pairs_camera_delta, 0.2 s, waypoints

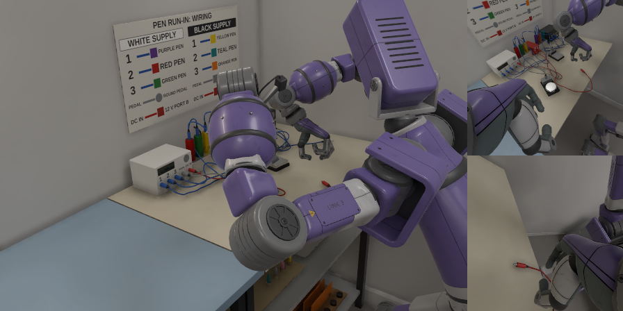R 250 18 1345, 1 99 15, 100 -1 -6, 12, tips 17 28 107, 18 66 108, 6 44 74, -10 40 66. L 78 16 972, 47 84 27, 32 12 -94, 15, tips 17 -26 107, 17 -68 108, 6 -44 74, -10 -40 66. Base. Camera 1456, -5 -92 -40

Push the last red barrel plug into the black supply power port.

R: position x=+18 y=+16 z=-1 rotation rx=+7.3 ry=-11.4 rz=-4.7 grip=-1 thumb thumb_x=+0 thumb_y=+0 thumb_z=+0 index index_x=+0 index_y=+0 index_z=+0 middle middle_x=+0 middle_y=+0 middle_z=+0 ring ring_x=+0 ring_y=+0 ring_z=+0 | L: position x=+0 y=+0 z=+0 rotation rx=+0.1 ry=+0.0 rz=+0.0 grip=-1 thumb thumb_x=+0 thumb_y=+0 thumb_z=+0 index index_x=+0 index_y=+0 index_z=+0 middle middle_x=+0 middle_y=+0 middle_z=+0 ring ring_x=+0 ring_y=+0 ring_z=+0
